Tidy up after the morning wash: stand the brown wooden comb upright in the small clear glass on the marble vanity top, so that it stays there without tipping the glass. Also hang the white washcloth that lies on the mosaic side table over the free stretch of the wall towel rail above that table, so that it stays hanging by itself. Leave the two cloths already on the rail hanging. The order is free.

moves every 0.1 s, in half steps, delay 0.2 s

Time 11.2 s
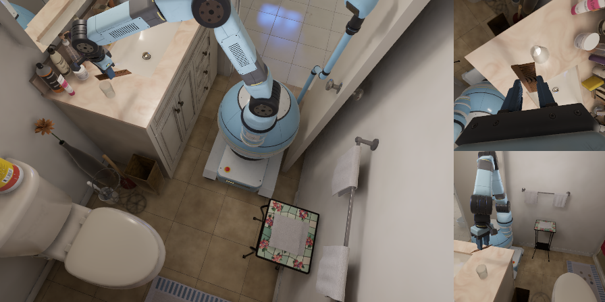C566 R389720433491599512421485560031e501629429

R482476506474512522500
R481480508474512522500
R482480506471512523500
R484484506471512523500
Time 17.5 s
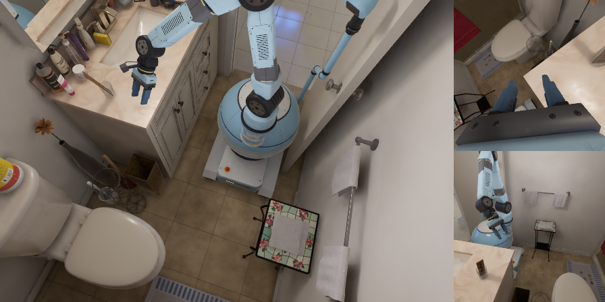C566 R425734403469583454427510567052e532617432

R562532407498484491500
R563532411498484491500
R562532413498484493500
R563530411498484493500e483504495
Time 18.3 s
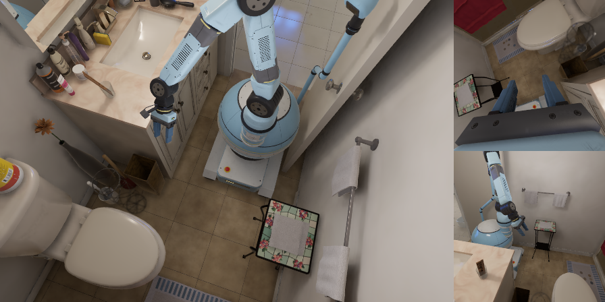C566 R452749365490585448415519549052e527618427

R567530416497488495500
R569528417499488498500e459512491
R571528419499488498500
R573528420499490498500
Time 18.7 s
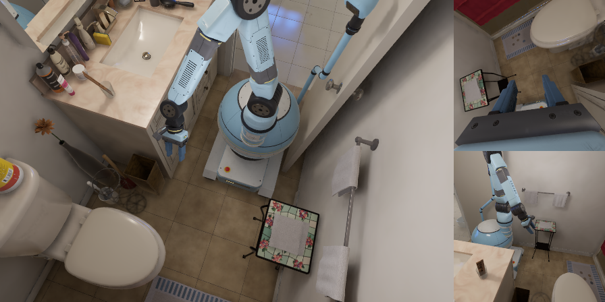C566 R466755347497584446412523541052e520620424

R573528420499490498500
R576528423498490499500
R576528425498492499500
R577528427498494501500
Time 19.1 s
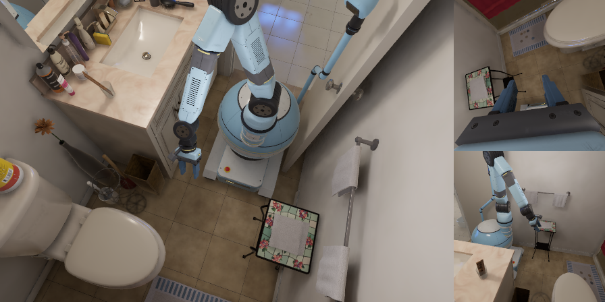C566 R481762330502584446409524534052e510624420

R580530430498494501500
R581530434498494501500
R585530436497494503500e403566460
R587530438499496504500e412568440
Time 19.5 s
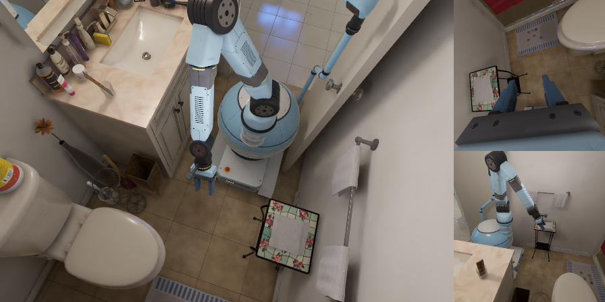C566 R498769315504583445407524529052e493633414

R589530443499498504500e423570424
R590532447498498506500e437570411
R593534452498498506500
R594534456498498506500
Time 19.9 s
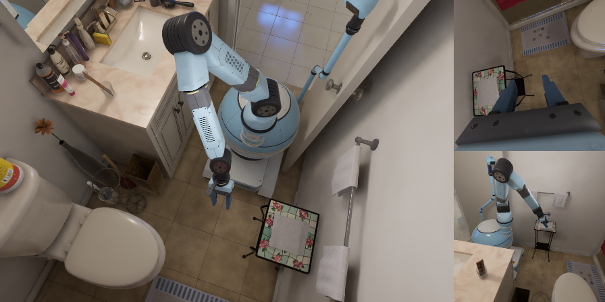C566 R517776302503583445406521527052e477647398

R595534463500500508500
R597536468500500508500
R598536472500502508500
R599538476500502508500e535556368
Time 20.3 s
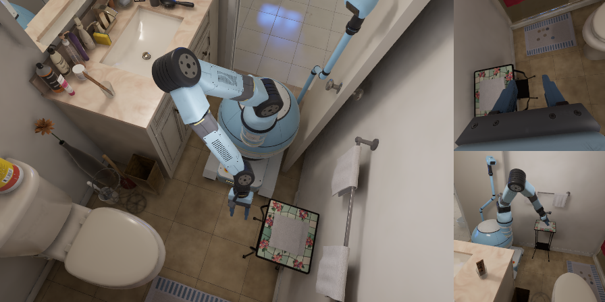C566 R537783293499583444405516526052e475659373

R602538483500502508500e551556369
R600538489500502508500e565554372
R600536495501502511500e578550378
R601538500501504511500
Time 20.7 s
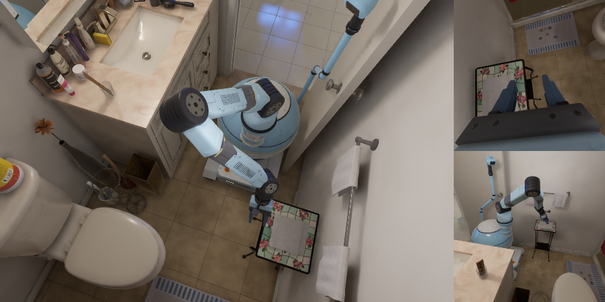C566 R558792289493583444404511527052e485671346

R602538506502504509500
R597538509502504509500
R584532510500504508500e589548420
R568524510500502506500
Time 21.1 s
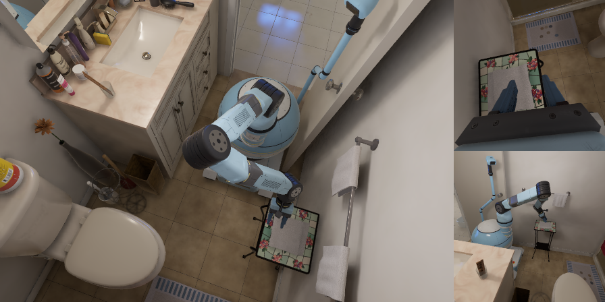C566 R579800289486583445405504530052e505681323

R535514507
hold
R500498500
hold
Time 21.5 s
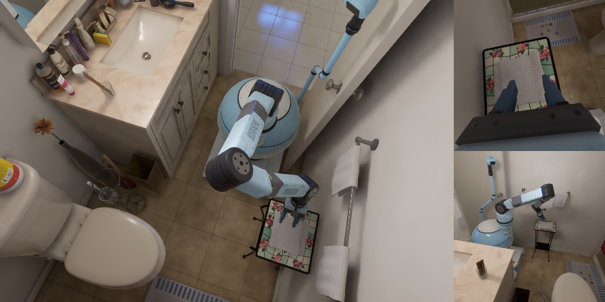C566 R590805291482582446405500531052e515686315

hold
hold
R486522492
R469550484
R456572478
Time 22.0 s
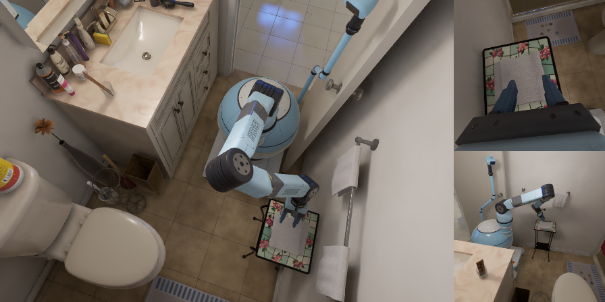C566 R590806290483582446405500531052e515688315

R455578476e466570487
R464572478e473566487
R478558482e485554488
R489542487e494540490
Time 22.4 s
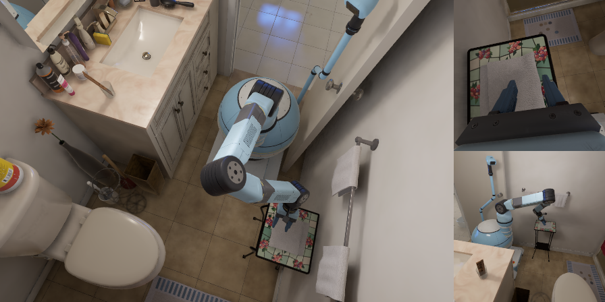C566 R581821285482582446405500531052e508701312

R492532490
R499516496
R501504498
hold
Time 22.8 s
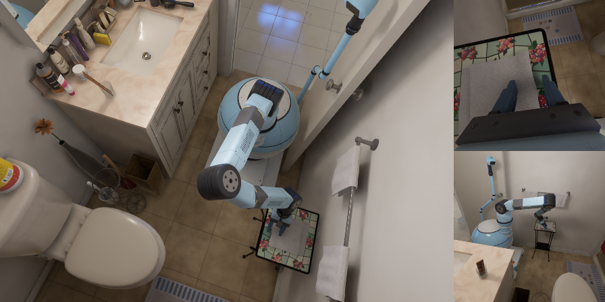C566 R579830283483582446405500531052e508707310

hold
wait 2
R500500500499500502460
R500500500499500502460
R500498500500500500460
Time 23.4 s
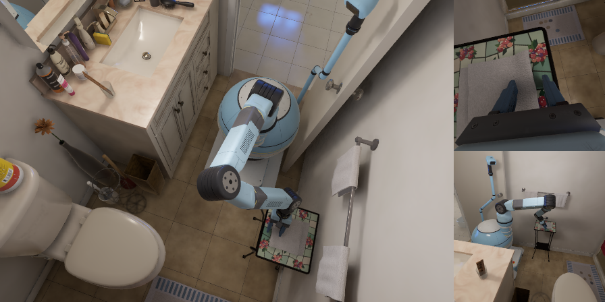C566 R579830282483582445405500531051e508707310

R498498501500500500460
R498500501500500500490
R500500500500500500490
R500498500502500501492
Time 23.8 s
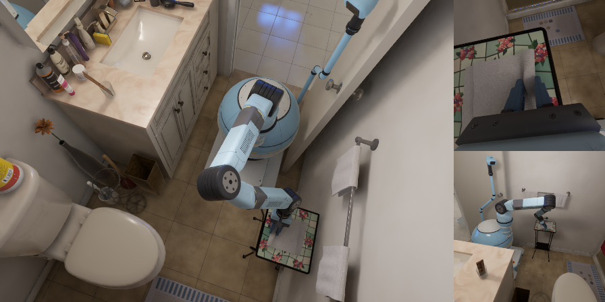C566 R579830282483582445405501531015e507707310

R500498500501500502493
R500500500499500502490
R499500502500502500494
R499498502500502500494
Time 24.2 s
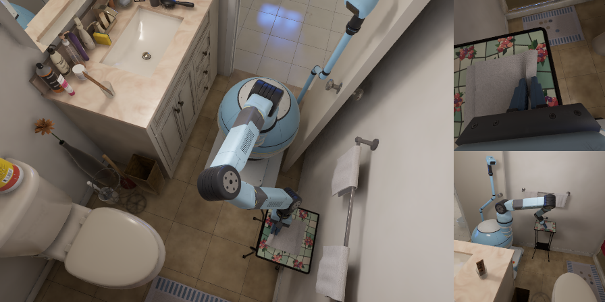C566 R579830282482582445405500531011e508707310

R500498500500500500495
R500500500
hold
hold
R500498500500500500490
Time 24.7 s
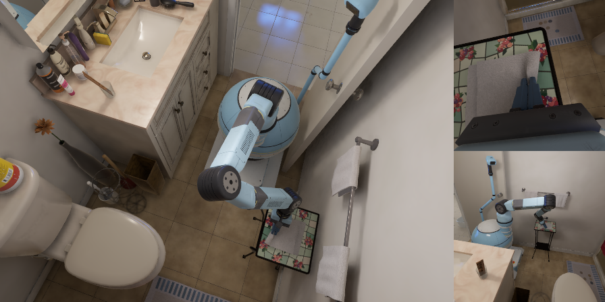C566 R579830282482582445405500531005e508707310

hold
hold
hold
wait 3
R507468498
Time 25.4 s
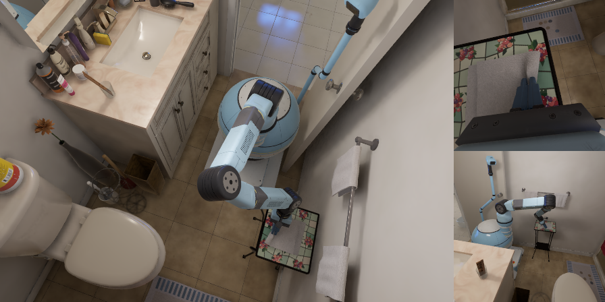C566 R579830282482582445405500531005e508707310

R514434495
R522404493
R525392492e510410532
R524384494501500498500e506408539
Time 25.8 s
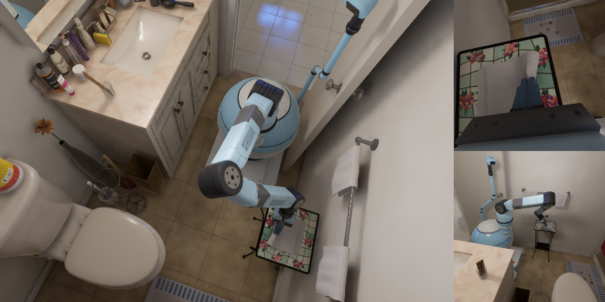C566 R582819282482582445405500531005e510696313

R519386497e502406548
R516384500497500495500e495406557
R514384504496500491500e487410565
R509382506497500489500e478414575
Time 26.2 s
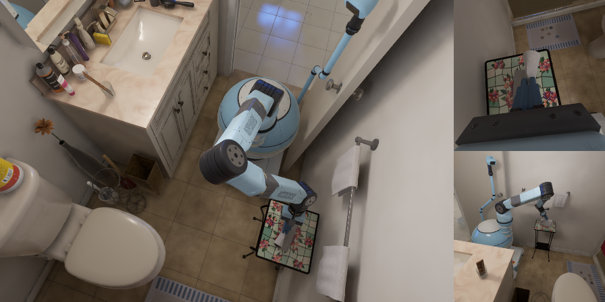C566 R586795281484582445405502531005e510677323

R506382510497500489500e474418582
R503384511495500486500e473422588
R503384511495498486500e473428594
R503384511495498486500e473434594
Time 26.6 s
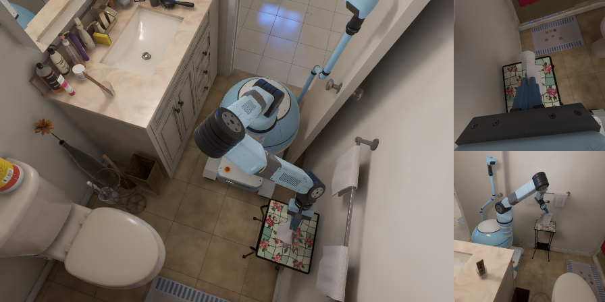C566 R588770283491581443406511531005e505659340

R503384511495500486500e473444594
R503384511495500486500e472454592
R503384511495500486500e468464589
R503384511495500486500e466476582
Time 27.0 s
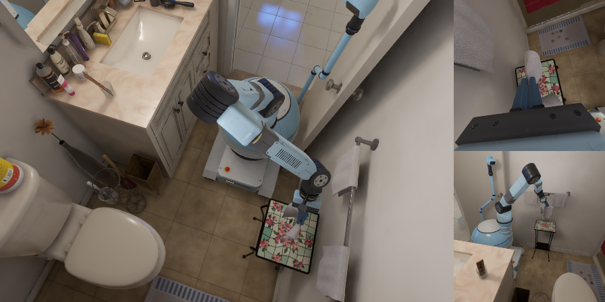C566 R588746285499580440407521530005e500646360

R504382509496500484500e462486573
R503384511495500486500e461498562
R501384511495500486500e460506551
R503384511495500486500e462510542
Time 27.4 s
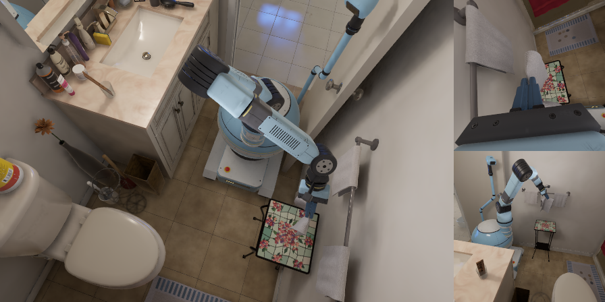C566 R589725287506578438409530530005e495642373

R504386509495500486500e466512535
R504400509495500488500e473510524
R502422507496500491500
R501456504498500493500
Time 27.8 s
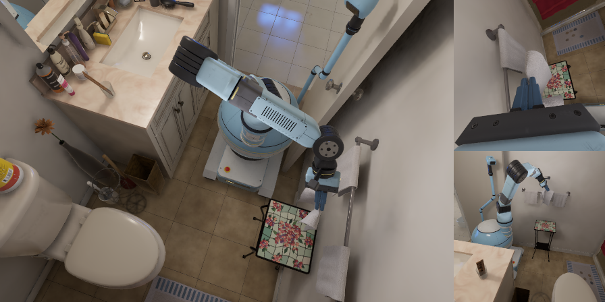C566 R589699290513575435413540528005e486644383

R500484500
R500496500
hold
hold
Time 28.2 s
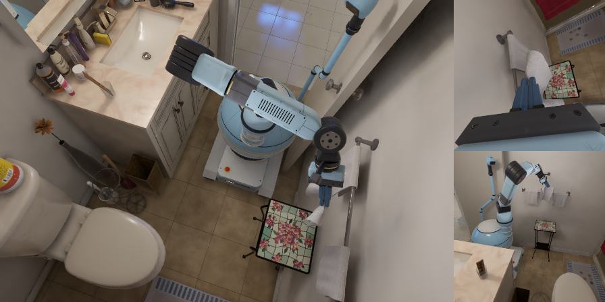C566 R590693291515574435414542528005e484645384

hold
hold
hold
hold
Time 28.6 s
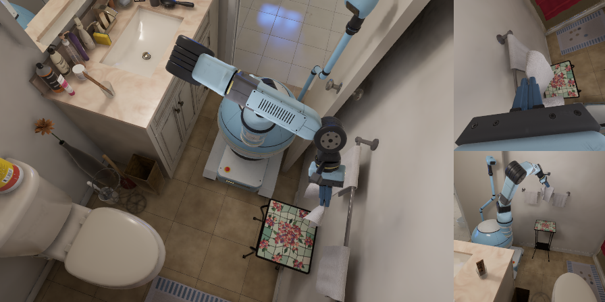C566 R590693291515574435414542528005e485645384

hold
hold
R500498500
hold
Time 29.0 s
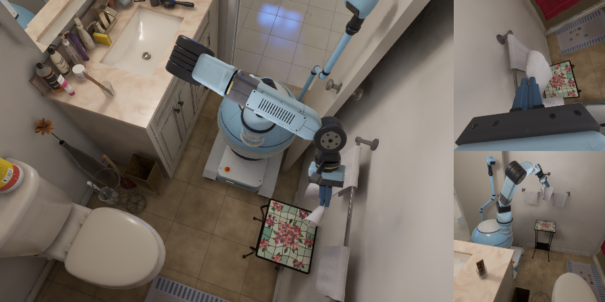C566 R590693291515574435414542528005e485645384

hold
hold
hold
hold
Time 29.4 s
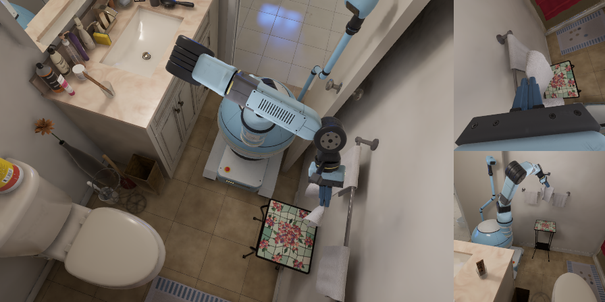C566 R590693290515574435414542528005e485645384

hold
hold
hold
hold
hold
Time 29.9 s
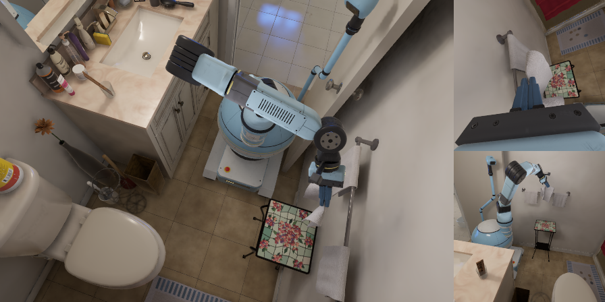C566 R590693290515574435414542528005e485645384

R523480500
R544462499
R561452497
R561452495
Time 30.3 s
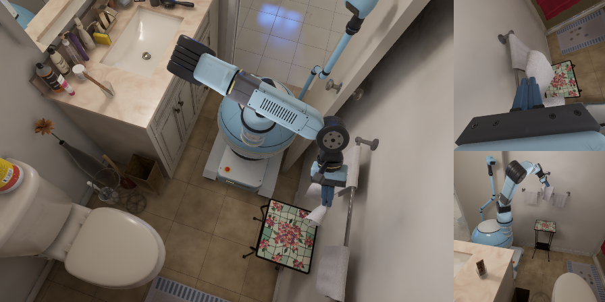C566 R594690290515574435414542528005e488643383

R564458492
R563468488
R564480484
R562490483
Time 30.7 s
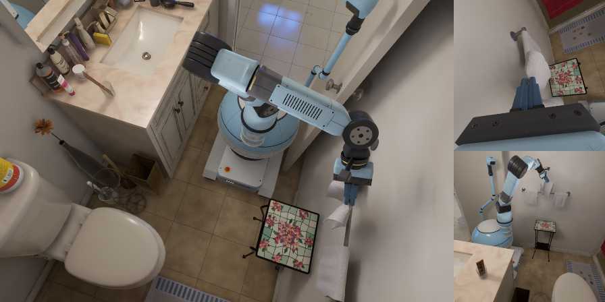C566 R607682289515574435414542528005e500636379

R558496482e554482475
R554500483e550486476
R545516487e542490480
R531534492
